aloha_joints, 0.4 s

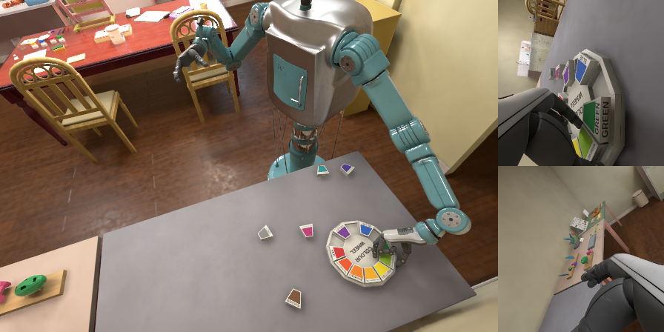R joints 21 37 4 139 56 -65 100, 465 -175 406, 32 94 -14, 92 -34 -20, 96, tips 15 -12 123, 21 106 124, 4 106 125. L joints -4 49 42 48 92 -77 -140, 311 677 31, 49 28 -83, -48 88 2, 35, tips 15 -12 124, 15 -81 125, 7 -43 69. Torso joints 333. Base. Camera 733 652 867, -29 -54 -79, -80 59 -11
[-0.076, 0.854, 0.731, 0.845, 1.601, -1.348, -2.446, 0.36, 0.015, -0.012, 0.124, 0.015, -0.081, 0.125, 0.007, -0.043, 0.069, 0.373, 0.652, 0.077, 2.425, 0.969, -1.131, 1.744, 1.00, 0.015, -0.012, 0.123, 0.021, 0.106, 0.124, 0.004, 0.106, 0.125, 0.333, 0.000, 0.000, 0.000]

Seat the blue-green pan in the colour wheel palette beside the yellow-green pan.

[-0.161, 0.855, 0.786, 0.980, 1.619, -1.402, -2.385, 0.41, 0.015, -0.009, 0.124, 0.015, -0.083, 0.125, 0.007, -0.043, 0.074, 0.373, 0.653, 0.078, 2.425, 0.970, -1.130, 1.744, 1.00, 0.015, -0.012, 0.123, 0.021, 0.106, 0.124, 0.004, 0.106, 0.125, 0.333, 0.000, 0.000, 0.000]
